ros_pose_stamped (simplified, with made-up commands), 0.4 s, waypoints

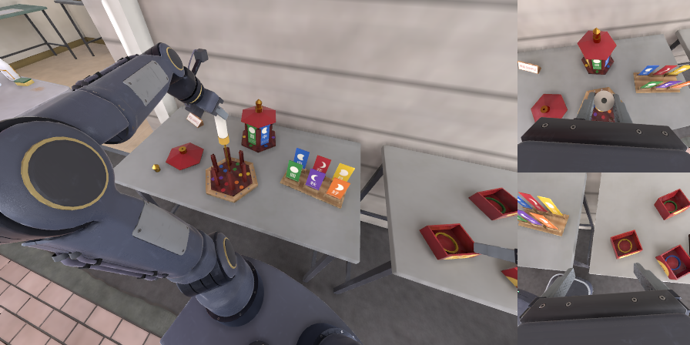R 408 -328 279, 46 21 -86, 41 -91 0, 110. L 397 427 333, 60 0 -80, -2 -100 -1, 32. Camera 35 42 674, 53 34 -78, 55 -84 0
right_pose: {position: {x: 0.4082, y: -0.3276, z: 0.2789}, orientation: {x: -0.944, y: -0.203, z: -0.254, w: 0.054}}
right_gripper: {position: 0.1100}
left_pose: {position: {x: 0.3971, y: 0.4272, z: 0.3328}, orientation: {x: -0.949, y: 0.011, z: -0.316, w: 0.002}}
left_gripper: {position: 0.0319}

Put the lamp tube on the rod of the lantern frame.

right_pose: {position: {x: 0.4081, y: -0.3275, z: 0.2790}, orientation: {x: -0.944, y: -0.203, z: -0.254, w: 0.054}}
left_pose: {position: {x: 0.3953, y: 0.4253, z: 0.1934}, orientation: {x: -0.949, y: 0.009, z: -0.315, w: -0.004}}
left_gripper: {position: 0.0159}
